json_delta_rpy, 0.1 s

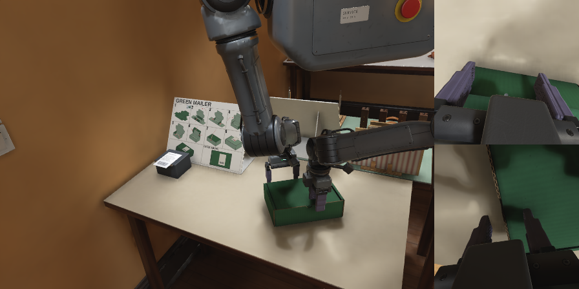R 145 -8 864, 4 0 -100, 100 -1 4, 50. L 320 57 840, 0 0 -100, -1 -100 0, 93. Base. Camera -652 327 1565, 88 -4 -48, -10 -99 -11

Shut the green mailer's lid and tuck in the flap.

{"right": {"position": {"x": -0.5, "y": -0.2, "z": 10.4}, "rotation": {"roll": 0.0, "pitch": 0.0, "yaw": -0.3}}, "left": {"position": {"x": 1.6, "y": 0.1, "z": 11.0}}}
